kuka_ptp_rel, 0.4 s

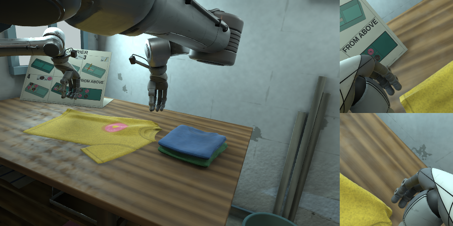R joints 77 30 -70 59 -110 68 -145, 732 -32 88, -25 -6 -97, 94 20 -26, 48, tips 13 19 134, 25 83 135, 6 83 135, -11 84 132. L joints 44 58 -44 106 52 -85 60, 657 333 88, -26 -5 -96, -94 -21 27, 47, tips 13 -19 134, 25 -82 136, 6 -83 135, -11 -83 131. Torso joints 665. Camera -35 -429 344, 88 37 -30, 41 -91 8

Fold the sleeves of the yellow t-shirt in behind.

R: PTP_REL {A1 -1.12, A2 8.89, A3 -1.82, A4 21.76, A5 -7.12, A6 -1.15, A7 15.47}
R: GRIP(47.9)
L: PTP_REL {A1 -7.10, A2 5.01, A3 1.61, A4 15.42, A5 -8.06, A6 0.06, A7 8.36}
L: GRIP(47.9)
SET_torso({t1 -0.8})
